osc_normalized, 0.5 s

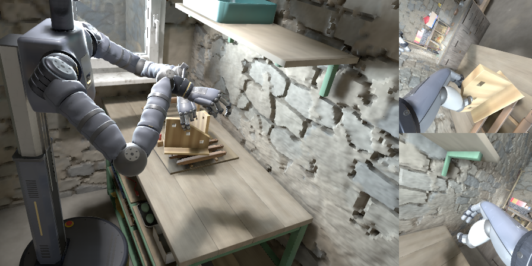R 599 -160 407, 57 7 -82, 76 -44 49, 33, tips 15 23 124, 23 71 126, 6 71 125, -10 40 66, -21 39 60. L 507 51 228, 26 0 -97, -4 100 -1, 13, tips 16 -33 124, 24 -61 126, 7 -61 125, -10 -43 56, -22 -42 51. Base. Camera 368 -1132 907, 14 85 -51, 99 -10 12

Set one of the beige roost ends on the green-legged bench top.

[0.000, 0.000, 0.000, 0.000, 0.000, 0.000, 0.31, 0.000, 0.000, 0.000, 0.000, 0.000, 0.000, 0.000, 0.000, 0.000, 0.000, 0.000, 0.000, 0.000, 0.000, 0.000, 0.049, -0.267, -0.003, -0.014, -0.001, -0.560, 1.00, 0.000, 0.000, 0.000, 0.000, 0.000, 0.000, 0.000, 0.000, 0.000, 0.000, 0.000, 0.000, 0.000, 0.000, 0.000, 0.000, 0.000, 0.000]
